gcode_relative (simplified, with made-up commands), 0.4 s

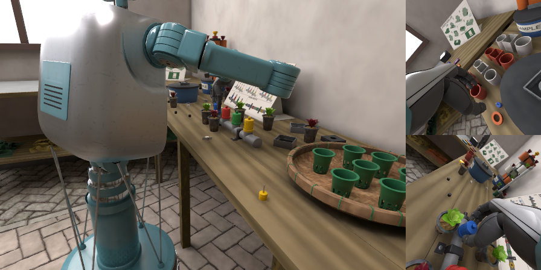R 471 -134 842, 0 0 -100, 68 74 0, 35, tips 15 22 124, 24 72 125, 6 72 125. L 666 429 919, 0 0 -100, -59 -81 0, 48, tips 15 -15 124, 24 -78 125, 6 -79 125. Base. Camera -382 -730 1078, 74 58 -34, 62 -78 1

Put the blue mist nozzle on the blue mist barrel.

T1 G91 G1 X-0.3 Y0.8 Z-0.1 A0.0 B-0.1 C-1.5 S26.2
T1 M100 (thumb) -0.1 5.4 -0.1
T1 M100 (index) 0.0 -3.4 0.0
T1 M100 (middle) 0.0 -3.4 0.0
T2 G91 G1 X0.0 Y0.0 Z0.0 A0.0 B0.0 C0.0 S47.9
